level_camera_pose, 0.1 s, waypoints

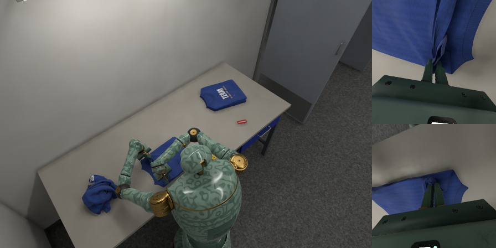R -169 1493 759, 16 98 12, -75 20 -63, 5. L -310 1496 924, 23 96 18, -73 29 -61, 8. Base. Camera 2342, -2 77 63, 100 3 0
R458873440516598512425520437005 L423874481523596518427529439008 B500500500

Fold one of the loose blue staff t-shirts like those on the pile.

R457876440516598513425520437000 L422876481523595519427530439006
